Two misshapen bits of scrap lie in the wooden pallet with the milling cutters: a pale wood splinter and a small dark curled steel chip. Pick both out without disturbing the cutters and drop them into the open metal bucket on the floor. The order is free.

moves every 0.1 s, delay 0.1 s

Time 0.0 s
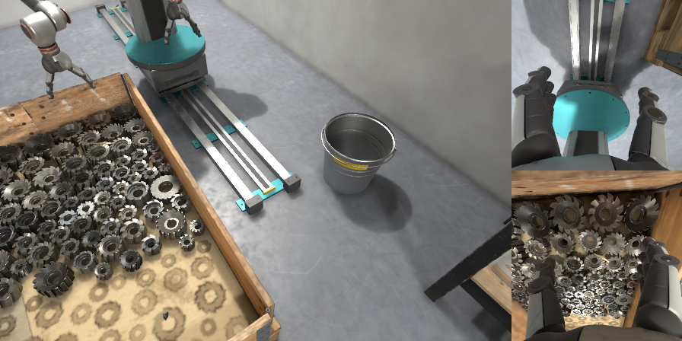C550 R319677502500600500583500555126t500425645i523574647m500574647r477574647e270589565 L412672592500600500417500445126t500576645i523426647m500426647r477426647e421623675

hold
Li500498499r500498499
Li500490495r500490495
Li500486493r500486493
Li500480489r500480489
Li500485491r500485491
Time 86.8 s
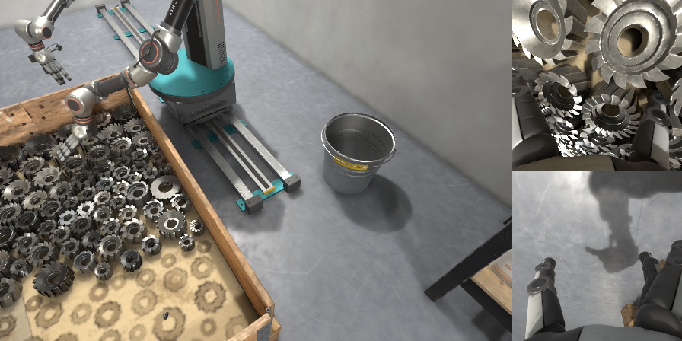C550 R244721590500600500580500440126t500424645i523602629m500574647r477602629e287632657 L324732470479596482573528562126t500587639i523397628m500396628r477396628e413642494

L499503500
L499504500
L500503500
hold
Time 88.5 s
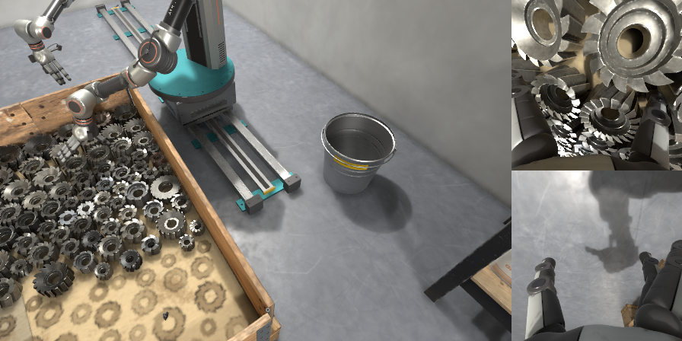C550 R244721590500600500580500440126t500424645i523602629m500574647r477602629e287632657 L324734470479596482573528562126t500587639i523396628m500396628r477396628e412642496

hold
hold
Lt500501499
hold
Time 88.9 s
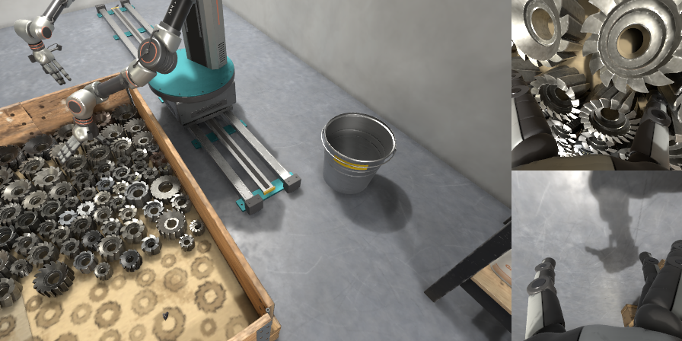C550 R244721590500600500580500440126t500424645i523602629m500574647r477602629e287632657 L324734470479596482573527562126t500587639i523396628m500396628r477396628e412642496

Lt500502499
hold
hold
L500500499
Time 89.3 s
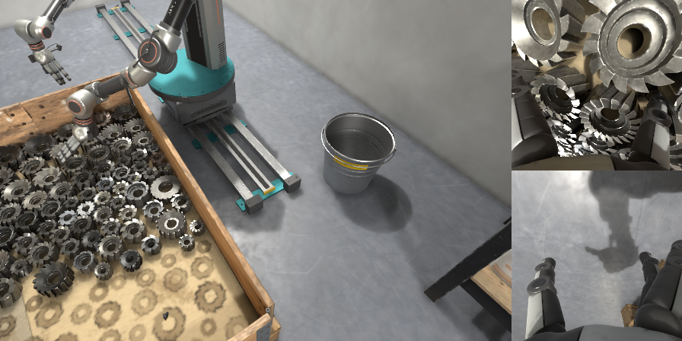C550 R244721590500600500580500440126t500424645i523602629m500574647r477602629e287632657 L324734470479596482573528562126t500588638i523396628m500396628r477396628e412642496

L500500498t500499501
L499500498t500498501
Lt500496502
L500500499
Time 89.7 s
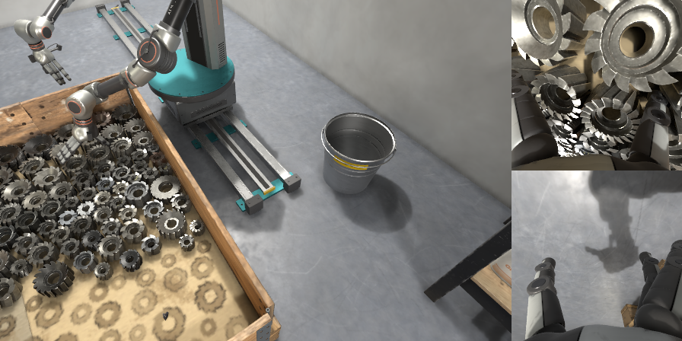C550 R244721590500600500580500440126t500424645i523602629m500574647r477602629e287632657 L324734469479596482573527562126t500587639i523396628m500396628r477396628e411642496

Lt500497501
Lt500499500
Lt500501500
Lt500503499
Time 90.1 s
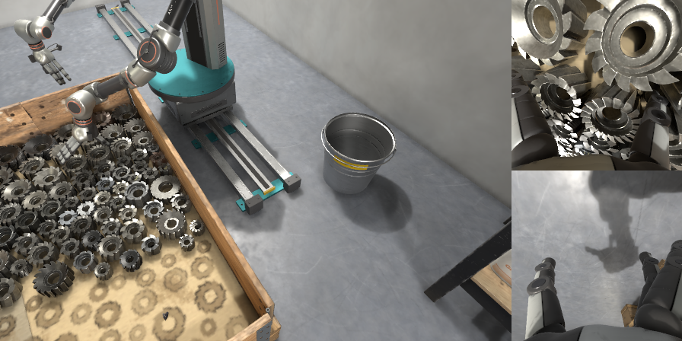C550 R244721590500600500580500440126t500424645i523602629m500574647r477602629e287632657 L324734469479596482573527562126t500586639i523396628m500396628r477396628e411642496

Lt500504498
Lt500503498
hold
Lt500499500
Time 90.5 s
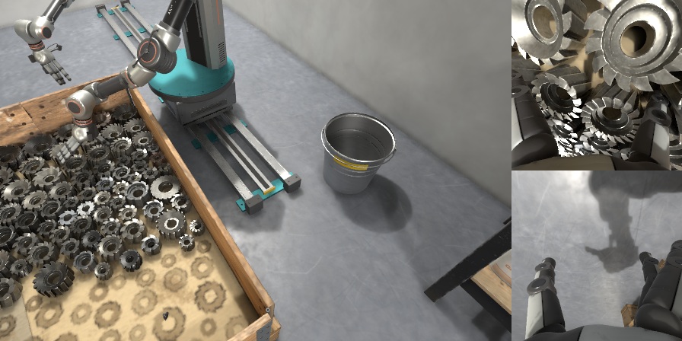C550 R244721590500600500580500440126t500424645i523602629m500574647r477602629e287632657 L324734469479596482573528562126t500589638i523396628m500396628r477396628e411642496

hold
L500499500
L500497501
L500498503
L501500504
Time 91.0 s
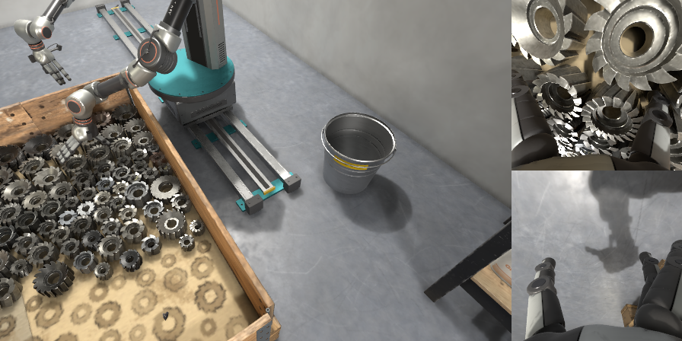C550 R244721590500600500580500440126t500424645i523602629m500574647r477602629e287632657 L324733469479596482573528562126t500587638i523396628m500396628r477396628e412642495

L501502503
L500503502t500500501
hold
L500502501t500501500
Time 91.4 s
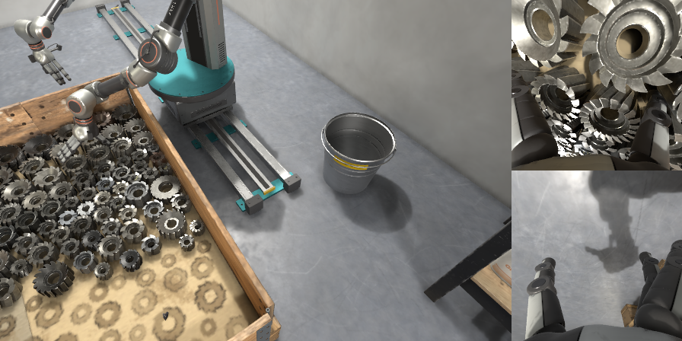C550 R244721590500600500580500440126t500424645i523602629m500574647r477602629e287632657 L324734470479596482574528562126t500587639i523396628m500396628r477396628e412642496

L500501501
Lt500502498
Lt500503497
L500500499t500505495
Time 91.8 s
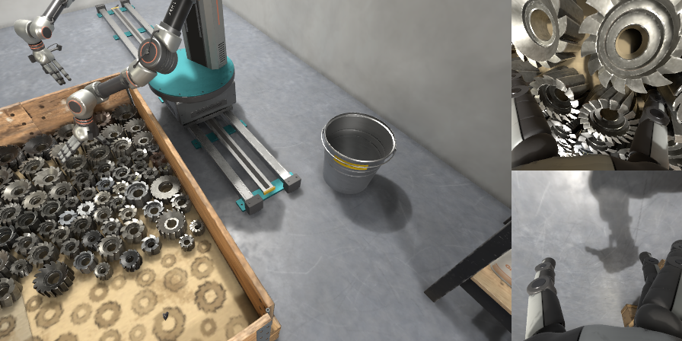C550 R244721590500600500580500440126t500424645i523602629m500574647r477602629e287632657 L324734470479596482574528562126t500586639i523396628m500396628r477396628e412642496

L499500498
Lt500504497
hold
Lt500502499
Lt500502499
hold
L500498500
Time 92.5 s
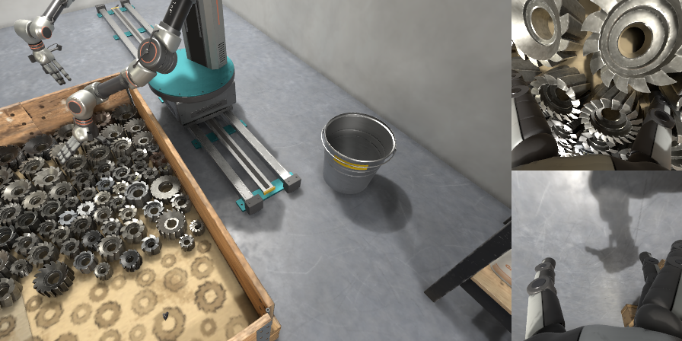C550 R244721590500600500580500440126t500424645i523602629m500574647r477602629e287632657 L324734469479596482573528562126t500589637i523396628m500396628r477396628e412642496

L500496499
L499496498
L500498498
L500499499
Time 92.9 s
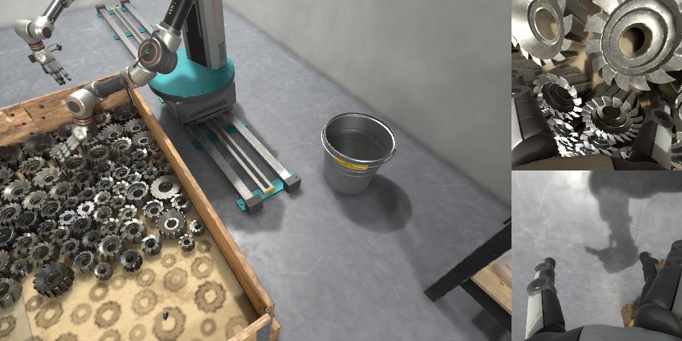C550 R244721590500600500580500440126t500424645i523602629m500574647r477602629e287632658 L324733469479596482573528562126t500590636i523396628m500396628r477396628e412642495

hold
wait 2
Lt500498502
Lt500496503
Lt500495504
